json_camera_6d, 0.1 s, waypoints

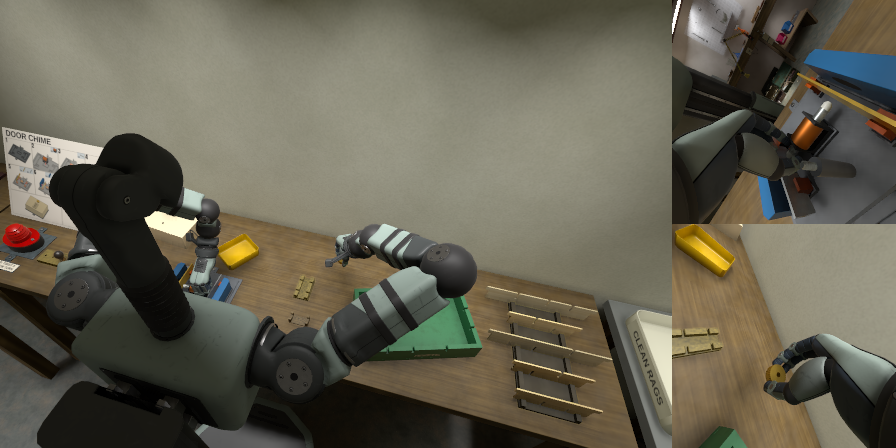R 19 103 1040, -5 69 73, -26 -71 65, 19, tips 13 22 105, 20 53 105, 5 54 105, -8 36 47. L -396 202 1071, 6 75 66, 26 -65 71, 10, tips 12 -23 104, 13 -56 106, 6 -36 62, -8 -34 56. Base. Camera 972, 5 -69 -72
{"right": {"position": [0.019, 0.103, 1.040], "rotation": [-0.964, 0.158, -0.214, -0.261, -0.711, 0.653], "gripper": 0.019, "thumb": [0.013, 0.022, 0.105], "index": [0.020, 0.053, 0.105], "middle": [0.005, 0.054, 0.105], "ring": [-0.008, 0.036, 0.047]}, "left": {"position": [-0.396, 0.202, 1.071], "rotation": [-0.964, -0.129, 0.231, 0.257, -0.653, 0.712], "gripper": 0.010, "thumb": [0.012, -0.023, 0.104], "index": [0.013, -0.056, 0.106], "middle": [0.006, -0.036, 0.062], "ring": [-0.008, -0.034, 0.056]}, "base": [0.000, 0.000, 0.000]}

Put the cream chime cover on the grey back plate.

{"right": {"position": [0.020, 0.103, 1.039], "rotation": [-0.962, 0.164, -0.220, -0.270, -0.710, 0.650], "gripper": 0.006, "thumb": [0.014, 0.039, 0.100], "index": [0.018, 0.042, 0.101], "middle": [0.005, 0.049, 0.102], "ring": [-0.008, 0.035, 0.048]}, "left": {"position": [-0.395, 0.181, 1.049], "rotation": [-0.965, -0.134, 0.224, 0.255, -0.660, 0.706], "gripper": 0.011, "thumb": [0.013, -0.022, 0.104], "index": [0.013, -0.055, 0.106], "middle": [0.006, -0.036, 0.063], "ring": [-0.008, -0.034, 0.055]}, "base": [0.000, 0.000, 0.000]}
